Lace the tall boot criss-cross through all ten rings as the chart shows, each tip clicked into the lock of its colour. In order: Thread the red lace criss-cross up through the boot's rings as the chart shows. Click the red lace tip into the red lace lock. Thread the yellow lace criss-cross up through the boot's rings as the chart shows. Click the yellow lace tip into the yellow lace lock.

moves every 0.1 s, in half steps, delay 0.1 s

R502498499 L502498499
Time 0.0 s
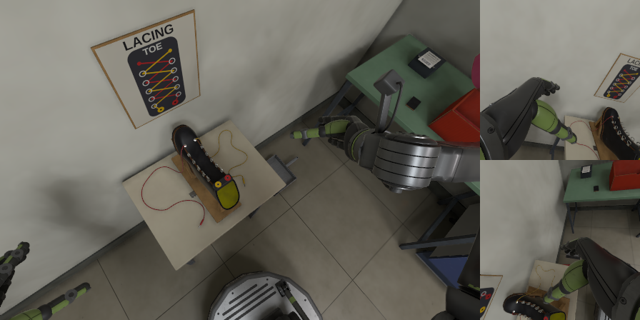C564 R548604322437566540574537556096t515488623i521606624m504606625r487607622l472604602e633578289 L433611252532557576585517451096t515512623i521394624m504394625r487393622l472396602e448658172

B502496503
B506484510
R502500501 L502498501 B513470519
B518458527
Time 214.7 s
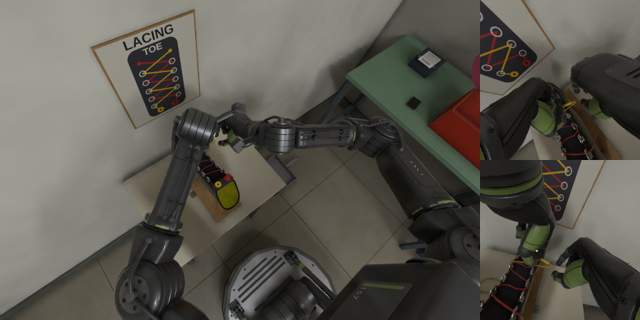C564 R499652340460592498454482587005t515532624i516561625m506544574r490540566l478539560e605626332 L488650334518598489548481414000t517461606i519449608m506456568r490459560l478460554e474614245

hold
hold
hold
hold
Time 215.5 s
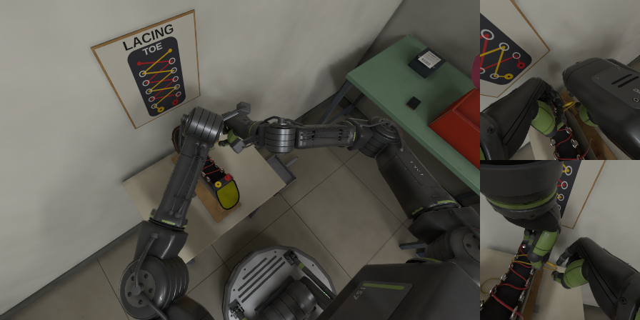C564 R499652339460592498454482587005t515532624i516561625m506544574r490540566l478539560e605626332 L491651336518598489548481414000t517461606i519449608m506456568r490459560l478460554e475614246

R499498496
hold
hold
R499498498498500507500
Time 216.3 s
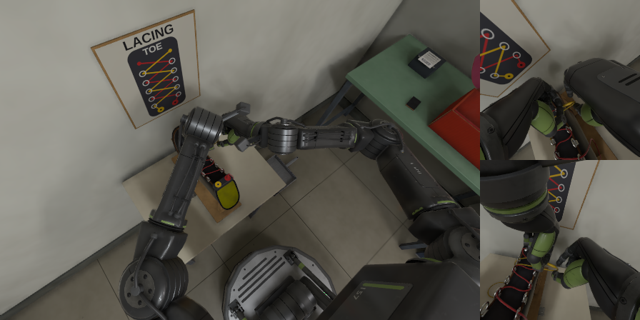C564 R498651339451587493456482588005t515533624i516561625m506544574r490540566l478539560e608628331 L490651335518598489548481414000t517461606i519449608m506456568r490459560l478460554e475614246

R498494492487498527500
R499494496491500517500
R499496496496500507500
R499496498499500502500
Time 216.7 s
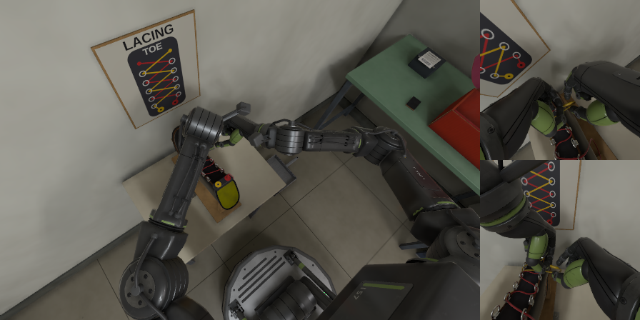C564 R497650338436576485458482589005t515533624i516561625m506544574r490540566l478539560e614634330 L490651335518598489548481414000t517461606i519449608m506456568r490459560l478460554e475614246

R499498498
hold
hold
Rt500505500i500496500
hold
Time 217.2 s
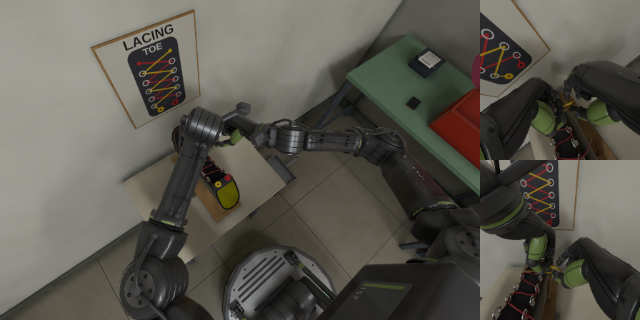C564 R497650338435575485459482589005t515533624i516561625m506544574r490540566l478539560e614634329 L490651335518598489548481414000t517461606i519449608m506456568r490459560l478460554e475614246

Rt500505500i500496500
Rt500505500i501495500
hold
Rt500499500i501495500
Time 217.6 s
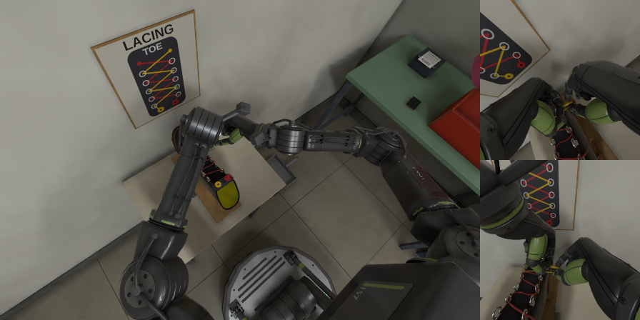C564 R497650338436575485458483589000t515538625i516556626m506544574r490540566l478539560e614634329 L490651335518598489548481414000t517462606i519449608m506456568r490459560l478460554e475614246

Rt500502499i500498499m500500499r500500499l501500499
Rt500503499m500500498r500500498
Rl500500498
Rm500500498
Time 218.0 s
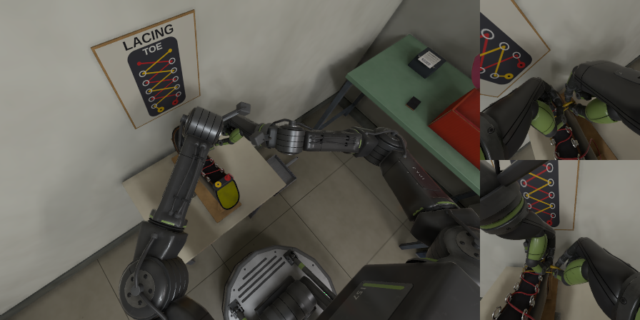C564 R497650338435575485458482589000t515538625i516556626m506544573r490540565l479539559e614634329 L490651335518598489548481414000t517461606i519449608m506456568r490459560l478460554e475614246

hold
hold
Rt501504499i501497499m500500499r500501499l501501499 Lt500499500i500501499
Ri501496499m500500498r500501498l501501498 Lt500500501i500501500
Rt501505499r500501498 Lt500502500i500498500
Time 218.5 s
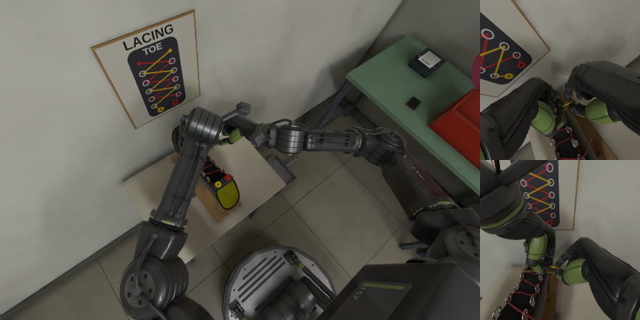C564 R497650337436575485458482589000t515538625i516556625m506544571r490541564l479540557e614634329 L490651335518598489548481414000t517462606i519449608m506456568r490459560l478460554e475614246

Rm500500498r500500498 Lt500505501i499495500
Rm500500498r500500498l500500499 Lt500508500i499489500m500500502r500500502l500500501
Lt500504500i499490500m500501503r500501503l501501502
Li499494500m500501504r500501504l501501503
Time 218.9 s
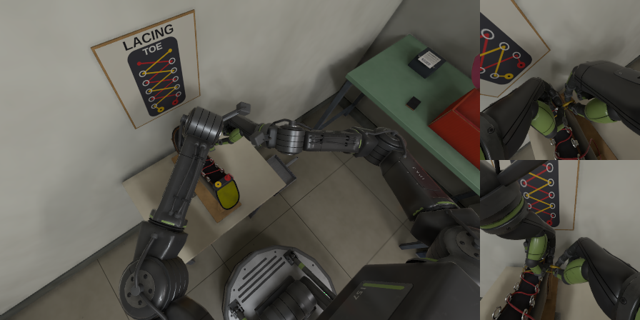C564 R497650338435575485458482589000t515539625i516556626m506544569r490541561l479540556e614634329 L490651335518598489548481414004t517467606i518441608m506456569r490459561l478460555e475614246

Lm500501504l501501503
Li500501500m500500502r500500502
Li500501500m500500502r500500502l500500502
L497498497
L494496495m500500502
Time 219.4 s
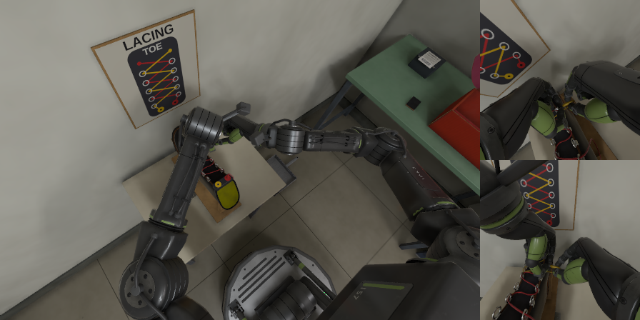C564 R497650338436575485458482589000t515539625i516556626m506544568r490541561l479540555e614634329 L490651335518598489548481414005t517467606i518438608m506457573r490460565l479461558e475614246

R499500498501498502500 L491496492
R499502498500496506500 L486496488501500502500
R500508500497494511500 L484498482500496506500
R500514500495492518500e525516492 L485498477500492513500
